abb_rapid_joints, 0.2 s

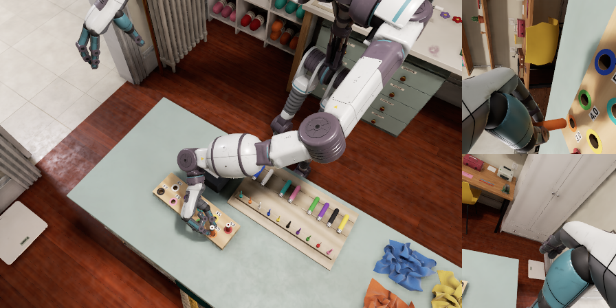R joints 95 46 -49 97 57 -104 47, 750 -292 586, -1 0 -100, 98 -20 -1, 119, tips 21 -13 152, 30 130 154, 6 130 155. L joints 90 10 -113 64 33 -93 59, 833 138 105, -8 79 -60, -99 -13 -4, 2, tips 23 -43 154, 24 -75 155, 9 -55 81. Torso joints 550. Base. Camera 1027 415 1242, -35 -33 -87, -70 72 1
T_ROB_R: MoveAbsJ [95.0,45.8,-49.5,96.8,57.1,-103.8,46.5], vmax, fine, tool0;
T_ROB_R: g_MoveTo 119.0;
T_ROB_R: Set_thumb [21.4,-13.5,151.9];
T_ROB_R: Set_index [29.9,129.6,153.6];
T_ROB_R: Set_middle [5.8,130.3,154.5];
T_ROB_L: MoveAbsJ [89.6,10.3,-112.8,64.1,32.9,-93.1,59.3], vmax, fine, tool0;
T_ROB_L: g_MoveTo 1.7;
T_ROB_L: Set_thumb [23.0,-42.9,153.5];
T_ROB_L: Set_index [23.8,-75.0,155.0];
T_ROB_L: Set_middle [9.0,-54.9,81.3];
Set_torso [549.9];
Set_base [0.0,0.0,0.0];

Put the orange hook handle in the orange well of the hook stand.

T_ROB_R: Set_thumb [21.3,-13.4,152.0];
T_ROB_R: Set_middle [5.7,130.2,154.5];
T_ROB_L: MoveAbsJ [89.6,10.3,-112.8,64.1,33.0,-93.1,59.2], vmax, fine, tool0;
T_ROB_L: g_MoveTo 0.6;
T_ROB_L: Set_thumb [23.8,-47.6,152.4];
T_ROB_L: Set_index [23.9,-71.3,154.0];
T_ROB_L: Set_middle [8.9,-54.9,82.6];
